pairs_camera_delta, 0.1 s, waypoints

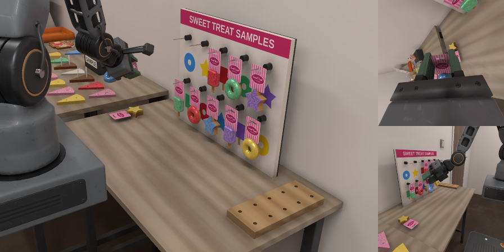R -165 -167 1171, 35 19 92, 24 93 -28, 33. Camera 571, 3 -90 -43

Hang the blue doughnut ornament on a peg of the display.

position x=+15 y=-11 z=-1 rotation rx=+1.4 ry=+2.9 rz=-9.4 grip=-4
